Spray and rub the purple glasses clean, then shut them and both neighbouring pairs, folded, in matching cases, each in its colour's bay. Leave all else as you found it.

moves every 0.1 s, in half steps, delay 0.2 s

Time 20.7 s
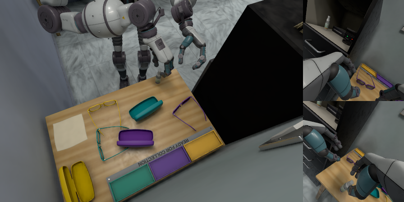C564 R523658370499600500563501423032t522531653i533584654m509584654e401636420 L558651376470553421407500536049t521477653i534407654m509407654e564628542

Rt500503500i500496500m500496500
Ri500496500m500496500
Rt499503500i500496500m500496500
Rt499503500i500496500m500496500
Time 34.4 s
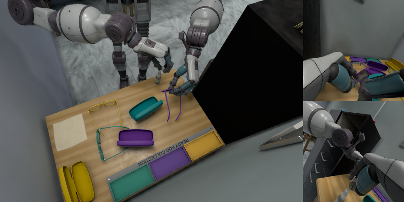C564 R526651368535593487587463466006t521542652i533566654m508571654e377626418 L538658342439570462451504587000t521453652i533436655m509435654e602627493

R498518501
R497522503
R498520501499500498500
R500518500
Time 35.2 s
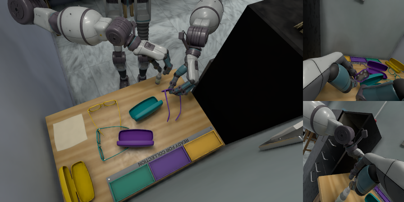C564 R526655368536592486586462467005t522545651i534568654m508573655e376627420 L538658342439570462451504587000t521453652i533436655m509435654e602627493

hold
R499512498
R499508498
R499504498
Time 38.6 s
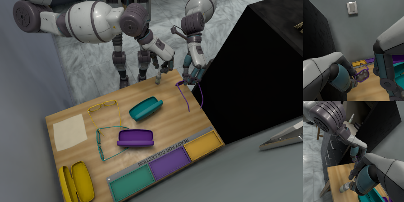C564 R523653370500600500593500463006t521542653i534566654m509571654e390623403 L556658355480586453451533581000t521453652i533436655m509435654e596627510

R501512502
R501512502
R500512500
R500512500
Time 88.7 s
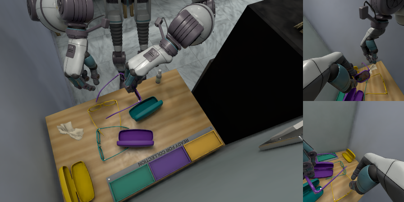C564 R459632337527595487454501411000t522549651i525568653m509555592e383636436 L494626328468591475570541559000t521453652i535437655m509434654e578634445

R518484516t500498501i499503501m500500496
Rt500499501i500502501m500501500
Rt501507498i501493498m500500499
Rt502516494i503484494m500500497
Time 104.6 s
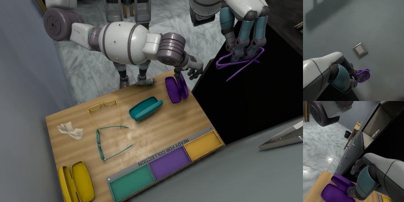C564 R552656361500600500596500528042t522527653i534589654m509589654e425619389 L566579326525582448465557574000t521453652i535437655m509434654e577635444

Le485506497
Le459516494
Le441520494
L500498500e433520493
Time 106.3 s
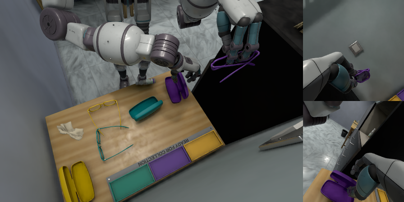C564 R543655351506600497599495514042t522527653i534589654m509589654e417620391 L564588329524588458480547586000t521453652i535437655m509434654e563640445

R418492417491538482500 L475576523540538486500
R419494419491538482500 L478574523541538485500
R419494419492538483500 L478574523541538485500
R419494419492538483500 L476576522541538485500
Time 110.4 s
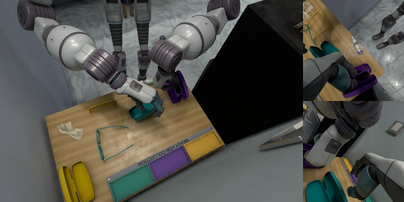C564 R510652316523595478588470464042t522527653i534589654m509589654e389625407 L541664355572567520563426522000t521453652i535437655m509434654e595616427

L505530503495502497500
L504524502
L502514499
L500506500
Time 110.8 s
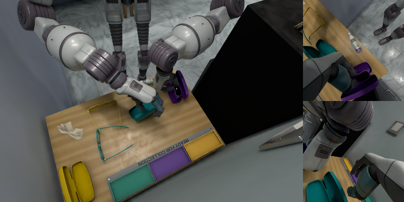C564 R510652316523595478588470464042t522527653i534589654m509589654e389625407 L542671356574565516561425525000t521453652i535437655m509434654e597616429

hold
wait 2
L500498500t502486495i497507497m499507497
Lt499500500i500501500m500501500
L500498500t500501500i500499500m500499500
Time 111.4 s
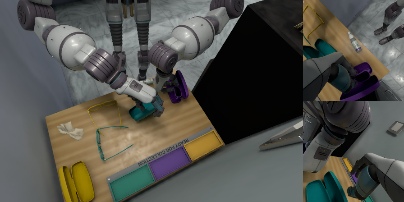C564 R510652316523595478588470464042t522527653i534589654m509589654e389625407 L542671355574565516561425524000t521453652i535437655m509434654e597616429

hold
L494498499t500500499i500499499m500499499
L490498498i500499500
L486498496t500502500i500497500m500497500
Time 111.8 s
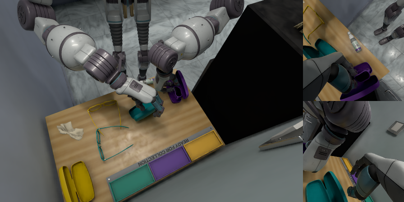C564 R510652316523595478588470464042t522527653i534589654m509589654e389625407 L542671355574565516561425524001t520456653i535435655m509433654e597616429

L486500496t500503500i500497500m500497500
L482498497t500502500
L479496496t500499500
L477496493i500501500
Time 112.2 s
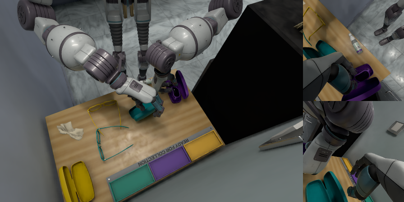C564 R510652316523595478588470464042t522527653i534589654m509589654e389625407 L539670355574565516561425524006t520458652i535432655m509430654e594617427

L477496493t501497500i500501500m500501500
L481494495
L489492496
Lt500498500
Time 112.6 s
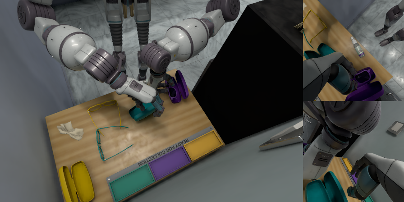C564 R510652316523595478588470464042t522527653i534589654m509589654e389625407 L534669354574565516561425524005t520456652i535432655m509429654e591617425

hold
hold
hold
hold
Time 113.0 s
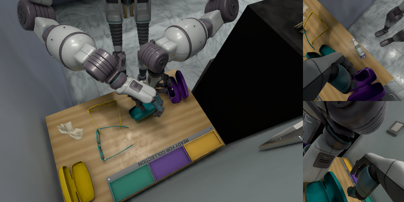C564 R510652316523595478588470464042t522527653i534589654m509589654e389625407 L534669353574565516561425524003t521455652i535433655m509430654e590617424

hold
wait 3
L512502506498502501500
L523504510500504503500
L530508512500506503500
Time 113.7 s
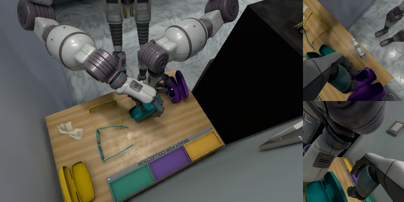C564 R510652316523595478588470464042t522527653i534589654m509589654e389625407 L534669354574566515562425524003t521455652i535433655m509430654e591617425

L528510509
L521516506
L514518504
L507512502500502500500
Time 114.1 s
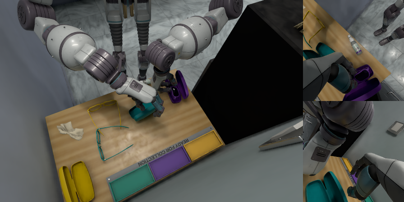C564 R510652316523595478588470464042t522527653i534589654m509589654e389625407 L540671355573567513563426523003t521455652i535433655m509430654e596616429

hold
hold
hold
L503498500m500499500
L504496502t500505500i500494500m500494500
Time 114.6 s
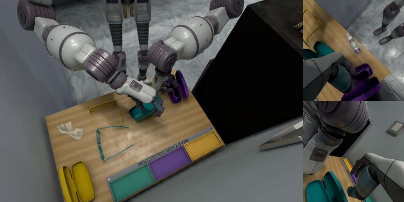C564 R510652316523595478588470464042t522527653i534589654m509589654e389625407 L541672356574567512563426522003t521455652i535433655m509430654e597616430

Li499492500m500493500
L500498500t501504501i499493500m500496500
L494500499m500497501
L489500496
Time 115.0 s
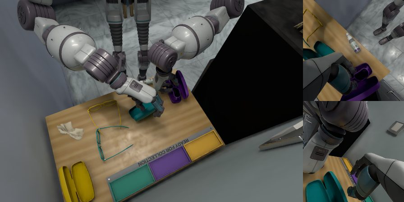C564 R510652316523595478588470464042t522527653i534589654m509589654e389625407 L542672356574567512563426522013t521459653i534426655m509426653e597616430

L486500496m500497501
L483500495
L481498495
L478496495m500501500
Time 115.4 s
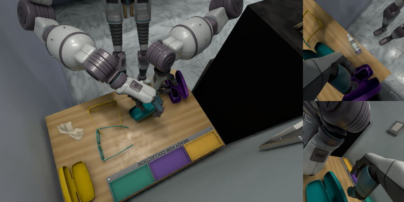C564 R510652316523595478588470464042t522527653i534589654m509589654e389625407 L538672355574567512563426522016t521460653i534425655m509423655e595617429

L475496494
L475494494
L481492495m500501500
L489492496
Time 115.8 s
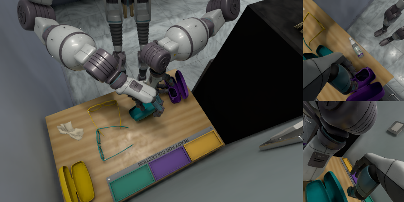C564 R510652316523595478588470464042t522527653i534589654m509589654e389625407 L534671354574567512563426522015t521460653i534424655m509423655e592618426

L496496498
hold
hold
L507506502
L515512506
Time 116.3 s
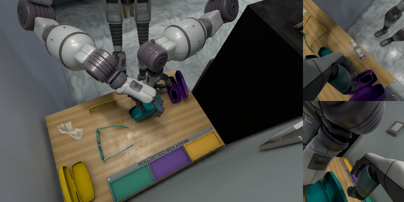C564 R510652316523595478588470464042t522527653i534589654m509589654e389625407 L532670354574567512563426522015t521460653i534424655m509424655e591618425

L519510508
L518506506
L515502503
L510502502
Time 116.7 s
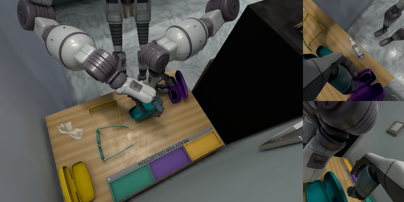C564 R510652316523595478588470464042t522527653i534589654m509589654e389625407 L536672355574567512563426522015t521460653i534424655m509424655e593617427

L506500501
hold
L497500500
L493500498
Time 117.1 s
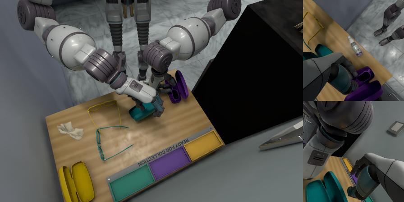C564 R510652316523595478588470464042t522527653i534589654m509589654e389625407 L537672355574567512563426522015t521460653i534424655m509424655e594617428

L490498498
L490496498
L490492498
L490492498
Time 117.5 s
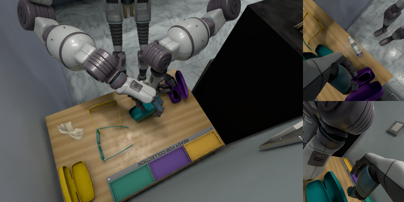C564 R510652316523595478588470464042t522527653i534589654m509589654e389625407 L536672355574567512563426522015t521460653i534424655m509424655e593617427

L494494499
hold
hold
hold
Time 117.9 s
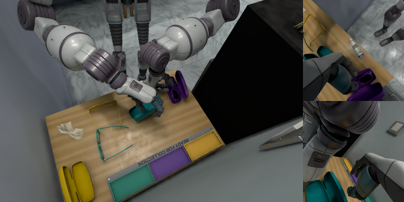C564 R510652316523595478588470464042t522527653i534589654m509589654e389625407 L534670355574567512563426522015t521460653i534424655m509424655e592618427

Rt500517500i496519500m496515500
Rt500518500i496517501m497520503
Rm498520502
Ri499505501m499521500
Ri499504501m499519498
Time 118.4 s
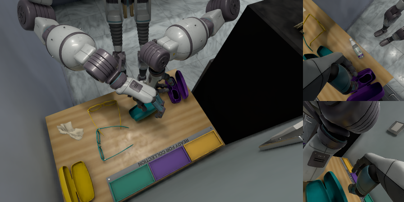C564 R510652316523595478588470464043t522543653i530605655m506609657e389625407 L534670355574567512563426522015t521460653i534424655m509424655e592618427

Ri499505501m500515498
Ri500505500
Ri500506500
Ri500506500m500501500
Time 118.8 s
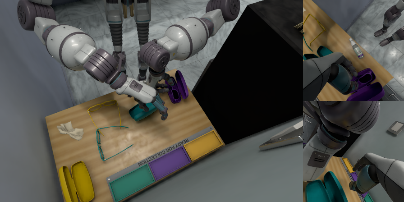C564 R510652316523595478588470464055t522545653i529611656m506628655e389625407 L534670355574567512563426522015t521460653i534424655m509424655e592618427

Ri500505500
Ri500505500
Ri500506499
Ri500507498 L499496498
Ri501508498 L494476499
Ri500504499 L489450499498498501500
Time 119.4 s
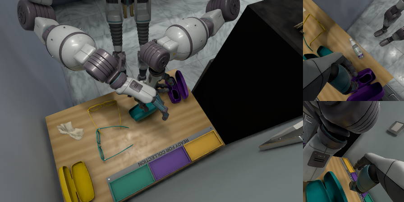C564 R510652316523595478588470464062t521545653i529624655m506630655e389625407 L534670354574567512563426522015t521460653i534424655m509424655e592617426

Ri500503499 L481420502497494505500
L475400507496490508500e521460465
L472390507493484511500e543424442
L472384500490480510500e553400432
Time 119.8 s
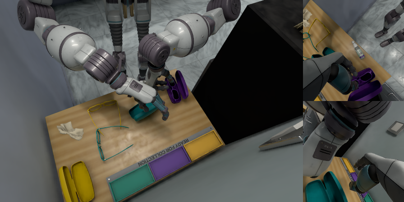C564 R510652316523595478588470464064t521545653i530629654m506630655e389625407 L531658355571569513565428525015t521460653i534424655m509424655e594614422

L471388493490474516500e551392436
L470394485487472518500e547390444
L481432489491480515500e530428468
Le511474488
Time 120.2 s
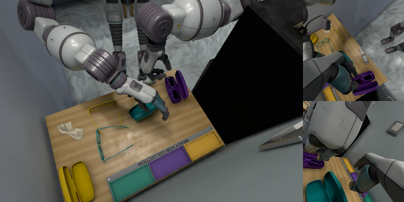C564 R510652316523595478588470464065t521545653i530630653m506630655e389625407 L523631354561578517566439543015t521460653i534424655m509424655e604592409

hold
hold
L500498497
hold
